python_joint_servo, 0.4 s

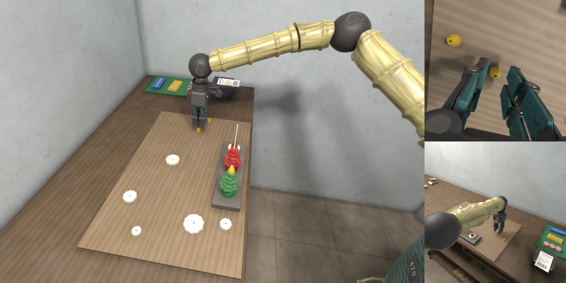R joints 121 37 44 79 -60 -71 11, 880 -335 60, 0 0 -100, -27 96 0, 29. Torso joints 544. Camera 519 374 607, 30 -71 -64, -90 -43 5
arm.servo_j([2.109, 0.645, 0.761, 1.380, -1.039, -1.236, 0.191])
arm.gripper.move(0.029)
torso.move(0.544)

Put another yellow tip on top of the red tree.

arm.servo_j([2.099, 0.641, 0.756, 1.382, -1.041, -1.221, 0.194])
